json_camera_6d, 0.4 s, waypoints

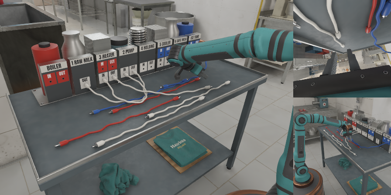R 301 -118 1149, 70 34 63, -45 -46 76, 28. Camera 568, 2 -86 -51
{"arm": {"position": [0.301, -0.118, 1.149], "rotation": [-0.554, 0.815, 0.169, -0.453, -0.465, 0.761], "gripper": 0.028}}

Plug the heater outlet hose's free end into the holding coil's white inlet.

{"arm": {"position": [0.316, -0.106, 1.163], "rotation": [-0.570, 0.798, 0.195, -0.398, -0.476, 0.784], "gripper": 0.028}}
